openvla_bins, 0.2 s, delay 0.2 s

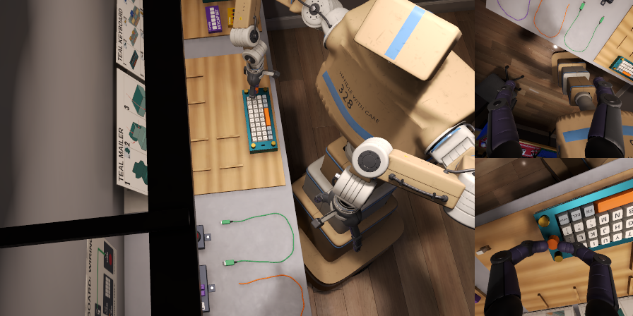R 68 -253 1856, 4 41 91, -26 88 -39, 12, tips 0 -16 130, 0 13 131. L 240 156 1198, 4 42 91, -56 -74 37, 126, tips 0 75 146, 0 -74 147. Base. Camera 1633, -3 -42 -91

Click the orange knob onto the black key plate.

128 128 128 128 128 128 0 128 128 128 128 128 128 128 128 128 128 128 128 255 128 128 128 128 128 128 128 128 128
